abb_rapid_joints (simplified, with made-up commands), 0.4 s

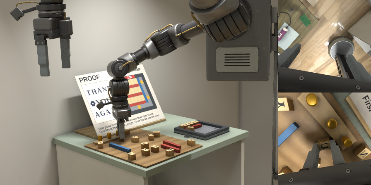R joints 68 32 -97 67 -65 -10 94, 561 -320 37, 1 0 -100, 49 -87 1, 27. L joints -27 135 24 104 -68 35 131, 461 469 456, 0 0 -100, 0 -100 0, 110. Torso joints 905. Camera -31 1496 621, 26 -94 -21, -97 -26 -4
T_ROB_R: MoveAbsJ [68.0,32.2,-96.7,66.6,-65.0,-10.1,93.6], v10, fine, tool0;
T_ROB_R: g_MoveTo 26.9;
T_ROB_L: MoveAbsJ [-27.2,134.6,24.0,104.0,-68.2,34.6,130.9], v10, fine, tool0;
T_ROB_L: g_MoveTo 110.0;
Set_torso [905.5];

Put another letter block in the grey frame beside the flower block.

T_ROB_R: MoveAbsJ [71.0,36.5,-94.7,75.7,-70.0,-11.2,97.2], v100, fine, tool0;
T_ROB_R: g_MoveTo 0.0;
T_ROB_L: MoveAbsJ [-27.0,134.5,24.0,104.1,-68.3,34.6,131.0], v10, fine, tool0;
